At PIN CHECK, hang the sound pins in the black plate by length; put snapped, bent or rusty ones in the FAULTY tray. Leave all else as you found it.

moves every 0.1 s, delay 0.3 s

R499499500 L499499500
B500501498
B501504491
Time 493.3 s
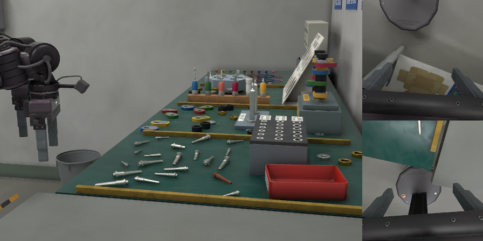C513 R426579508500600500508500400110e351541461 L399579559500600500492500600110e313532588

L499500499 B502507482
B503511473
B504514464
R499500501 B506517456
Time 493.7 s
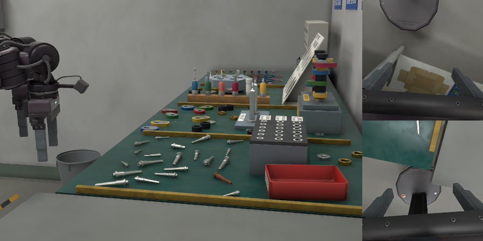C513 R426579506500600500505500400110e349541462 L400579559500600500495500600110e316532590

B507520449
B507523443
B508524437
B509526431
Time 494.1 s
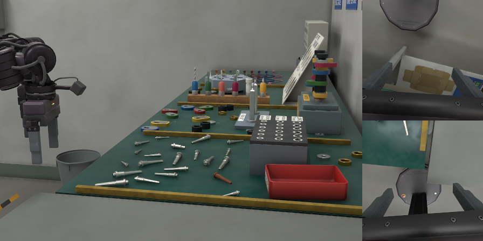C513 R426579502500600500492500400110e344541468 L407579557500600500508500600110e327532599

B509528427
B510530424
B511530422
B511531420
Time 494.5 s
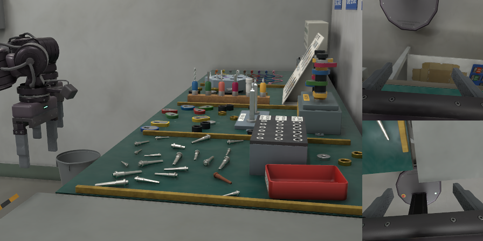C513 R424579496500600500474500403110e338541476 L415579554500600500526500597110e341532608

B510531420
B510530421
B511529423
B510529425
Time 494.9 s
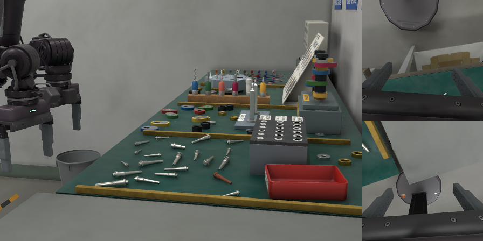C513 R419579487500600500449500414110e331541493 L427579546500600500551500586110e373532618

B509528429
B508526434
B508523440
B507521445
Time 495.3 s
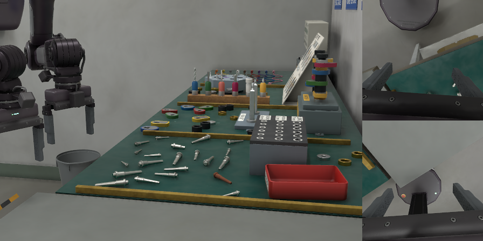C513 R414579482500600500432500426110e329541504 L433579537500600500568500574110e393532619

B506519452
B505516460
B504512469
B502509477
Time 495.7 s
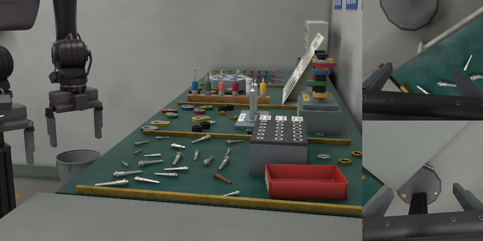C513 R409579478500600500419500441110e329541518 L438579528500600500581500559110e418532616

B501505486
hold
hold
hold
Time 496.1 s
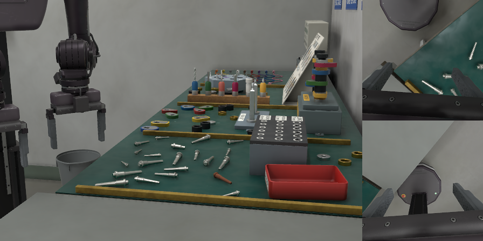C513 R407579477500600500415500447110e330541523 L440579525500600500585500553110e425532614

hold
hold
hold
hold
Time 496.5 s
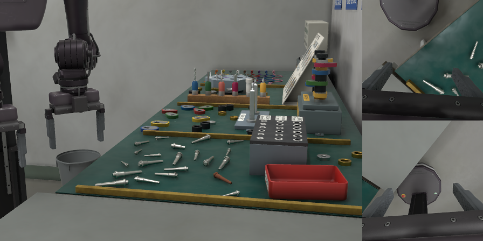C513 R406579477500600500415500447110e330541523 L439579525500600500585500553110e426532614

L500499498499502499500
L502498493498505498500
L504498488496508496500
L506498483495512494500
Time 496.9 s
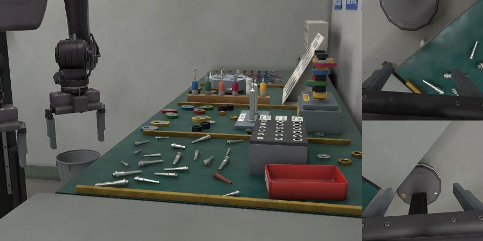C513 R406579477500600500415500447110e330541523 L440579524500600500586500552110e426532614

L508496478494515493500
L509495474493518492500
L509494471493522490500
L510493469493524488500
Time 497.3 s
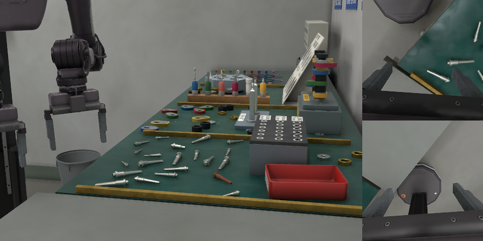C513 R406579477500600500415500447110e330541523 L442578518507600493592496539110e431533612

L512493467493527486500
L514492467493529485500
L516492468495530484500
L518493470496531482500
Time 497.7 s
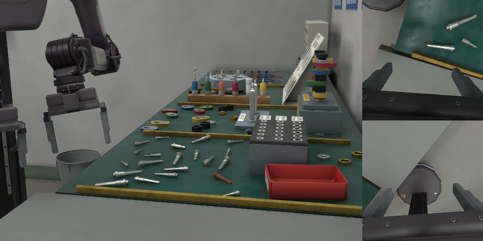C513 R406579477500600500415500447110e330541523 L447576505518596479598483507110e444535606

L522494473498531480500e548481484
L527494478500531480500e543478486
L532495482503531479500e541473487
L539496487505530478500e540468488
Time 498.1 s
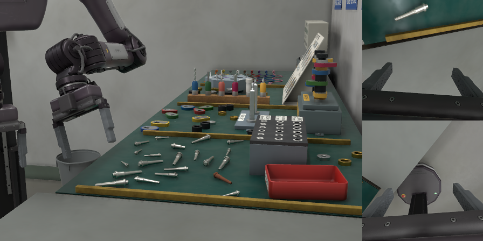C513 R406579477500600500415500447110e330541523 L455573490529588461583457464110e464531598

L545496493508528478500e538464491
L552495499510525479500e534462495
L558493505511522480500e530459499
L563492513513519481500e525458503
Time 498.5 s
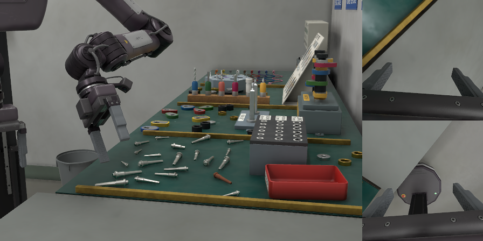C513 R406579477500600500415500447110e330541523 L471571483536580451540440431110e483518592

L567488520515516483500e520458506
L569484526516513485500e516459510
L567482532515510487500e510462512
L565480537515507489500e507465516
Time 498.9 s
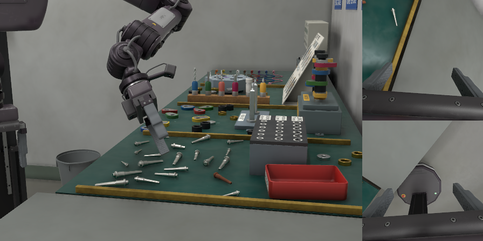C513 R406579477500600500415500447110e330541523 L498568486544577453497449414110e497500592

L561478542514505491500e502469518
L555478545513503494500e499473519
L547479546512501496500e497478518
L540480546510500497500e495481518
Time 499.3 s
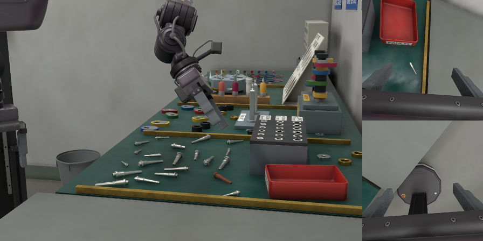C513 R406579477500600500415500447110e330540523 L532559503553578465475475406110e502479601

L534482545509499498500e494485518
L527484541508499500500e494489515
L520487537506498501500
L515490532504498501500
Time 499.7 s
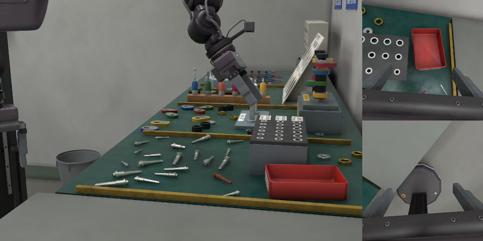C513 R406579477500600500415500447110e330541523 L551551523556580478473492404110e499470610

L511492526503499501500
L507494520503499501500
L503496514
L501497507501499500500
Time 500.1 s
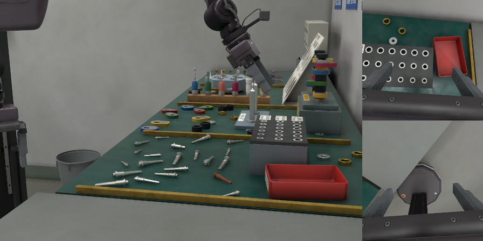C513 R406579477500600500415500447110e330540523 L559546538555582485475498403110e496466616

L499498503
L498499501500500500500
L498499500
hold
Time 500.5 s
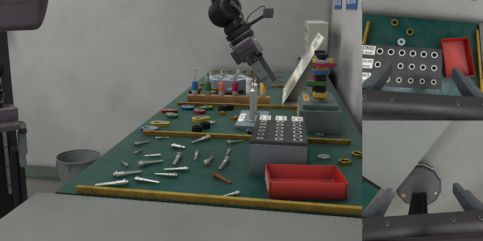C513 R406579477500600500415500447110e330540523 L561546542554583487476500403110e496465618

hold
hold
L498498501
L497497501
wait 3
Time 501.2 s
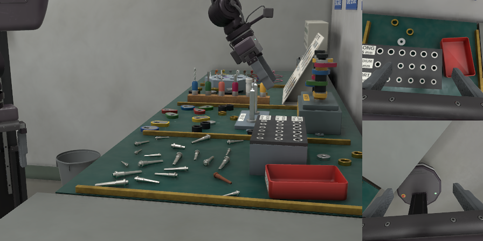C513 R406579477500600500415500447110e330540523 L560545542554583487476500403110e495465618

R494499493500503500500 L495495501501500503500
R489499486500506500500 L491490502501500506500
R487499483500507500500 L486482504501500506500
R487500484500507500500 L481476506502500506500
R486500484500507500500 L477472508502500507500
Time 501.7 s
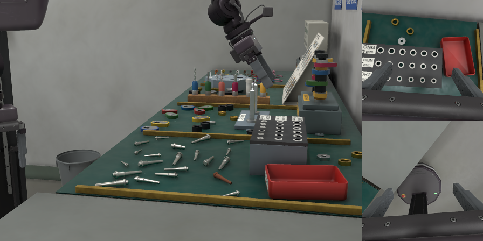C513 R405579476500600500414500449110e330540523 L560544542553584487476500403110e496465618

R486499485500507500500 L476471508502500507500
R487499486500506500500 L478472507502500506500
R489500488499505500500 L480475506501500506500
R490500490499505500500 L482480506501499505500e498494500
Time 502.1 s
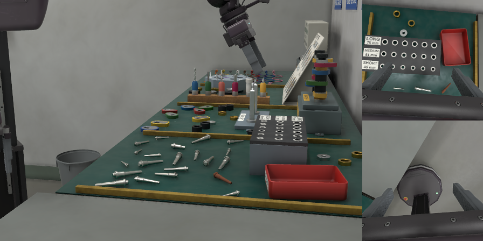C513 R399579467499600501408500460110e330540523 L551533545543590489476500403110e494463620

R492499493 L487485505501499503500e499488499
R494499496500502499500 L491490503501500502500e499485499
R495500497500502500500 L493491501500500502500e499487499
R495500497500502500500 L492491501500501502500e500492498
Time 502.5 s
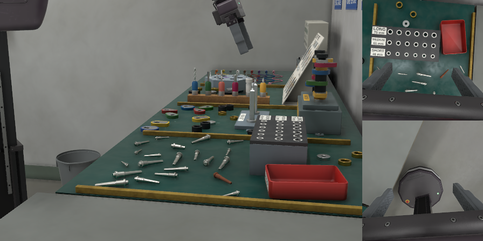C513 R395579462499600500406500467110e330540523 L544524547536593491477500403110e493460622

R495499496500502500500 L492491502501501502500e499491500
R495499496 L492491502e499490499
R494500496500502500500 L491490503500500502500e498491500
R490500493500504500500 L486482505500499504500e494480501
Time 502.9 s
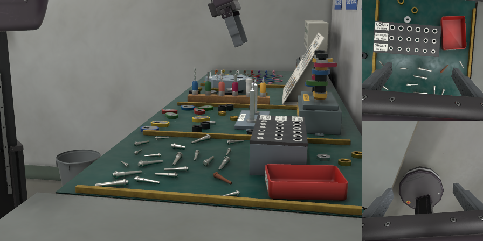C513 R393579460500600500405500470110e330540523 L541520548533594492476500403110e492454622

R486500489500506500500e505501503 L479474507501500505500e490469500
R483499487500507500500 L476471507502500506500e489467499
R482499487500507500500 L477472507502500507500e488468498
R483500487499507500500 L483480506502500507500e490474496
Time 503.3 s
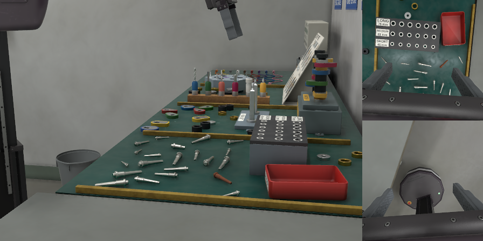C513 R391579458500600500404500473110e330541523 L538515549530595492477500403110e490449622

R484500489499506500500 L489487504501500507500e495483494
R490499493500504500500 L494493502e499492495
R497499498
hold
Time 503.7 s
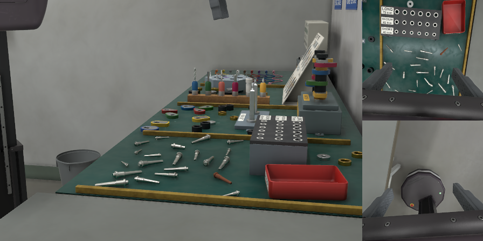C513 R384579452500600500401500484110e331540524 L529504552521598495476500403110e485435622

hold
hold
hold
R497500500
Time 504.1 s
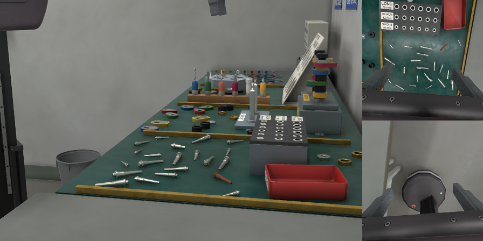C513 R382579451500600500401500487110e332540524 L528503552517598495477500403110e484433622

R497500500 L498500500
hold
hold
hold
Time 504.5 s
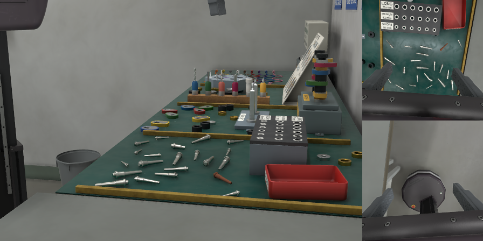C513 R381579451500600500401500487110e331540524 L528503552517598496477500403110e484433622

L495499503500500499460e497496500
L492500506500500499460e492493504
L489509509500500498460e487490507
L486520513e482486508
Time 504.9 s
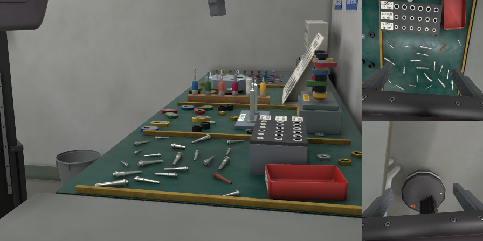C513 R381579451500600500401500487110e331540524 L528503552517598496477500403110e484433622

L484530516499500498460e479484508
L482536517499500498460e485493509
L482539517499500498471e491501509
L483539516499500498500
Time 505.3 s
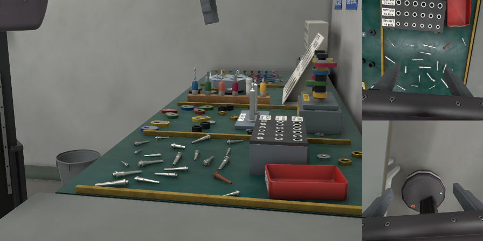C513 R381579451500600500401500487110e331541524 L523510557519598496476500403073e478428625

L484539516500500498500
R498500500 L483540516500500498500
L483540515499500498500
L483540515499500498500
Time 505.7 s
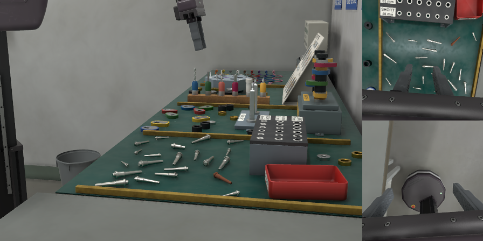C513 R381579451500600500401500487110e331540524 L515530565523597495477500403037e473427629

L483540516500500498500
L484540516500499498500
L484540515500499498500
L485540514499500498500
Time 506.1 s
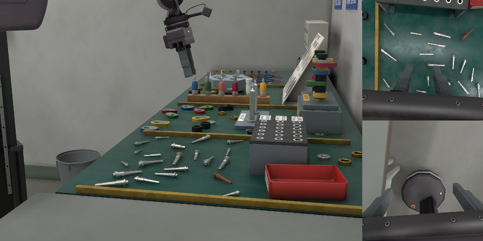C513 R381579451500600500401500487110e331540524 L509546571525597494477500403037e474429629

L485540514499500498500
L485540515500500498500
L485541514500500498500
L486540513499500498500
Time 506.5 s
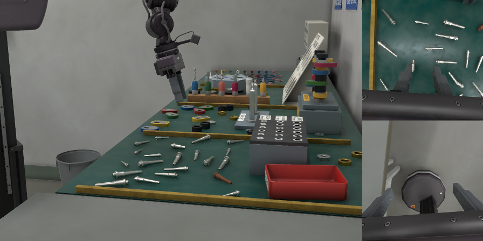C513 R381579451500600500401500487110e331540524 L503564577528596493478500403037e480435627

L488536511499500498500
L491530509499500498500
L494522506499500498500
L497514503500500498500
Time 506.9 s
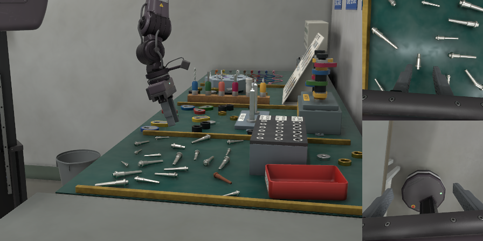C513 R381579451500600500401500487110e331540524 L497583583530595493478500403037e489447624

L498506501500500498500
hold
hold
hold
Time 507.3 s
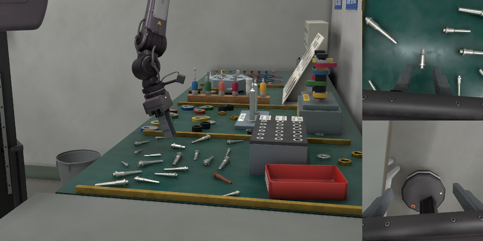C513 R381579451500600500401500487110e331540524 L496592585533594493478500403037e493457621

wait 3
L500500500
hold
L499499500
hold
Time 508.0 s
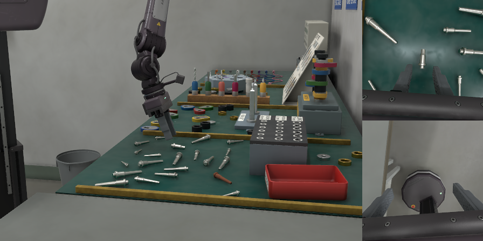C513 R381579451500600500401500487110e331540524 L496592585533594493478500403037e493457621

hold
L501505500
L503511500500501500500
L502514500
L501513499
L501509500
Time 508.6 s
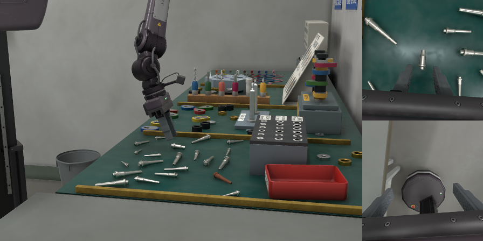C513 R381579451500600500401500487110e331540524 L496593585534594493478500403037e493458621

L500505500
hold
L498500500
L498500501500500500463
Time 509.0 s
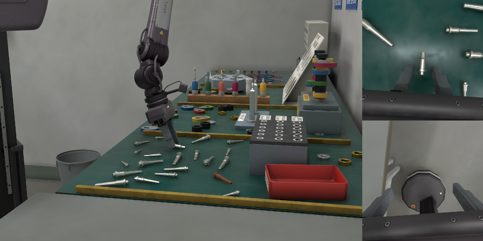C513 R381579451500600500401500487110e331540524 L498599585533594492477500403037e494464620

hold
L499499500
hold
hold
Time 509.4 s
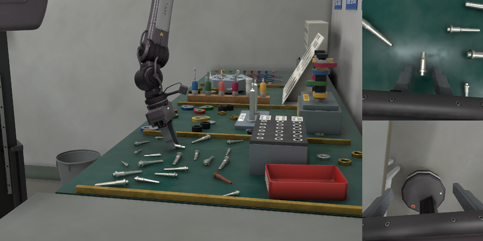C513 R381579451500600500401500487110e331540524 L498599585533594492477500403030e494464620

hold
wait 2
L500494500
L501488498500501500500
L505482491
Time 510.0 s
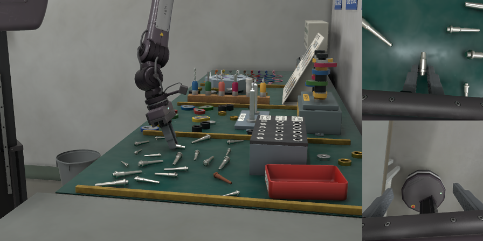C513 R381579451500600500401500487110e331540524 L498599585533594492477500403017e494464620

L511478484500501500500
L517476475500501500500
L522475468500501500500
L526477464500501500500
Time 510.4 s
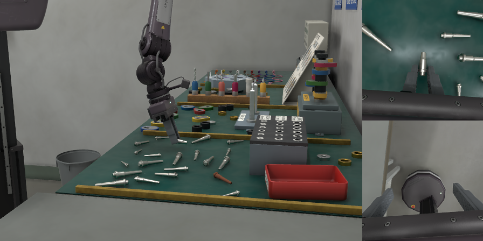C513 R381579451500600500401500487110e331540524 L500594582533594492476500403017e494460621

L527480463500502500500
L528482462
L528483461500501499500
L528485460
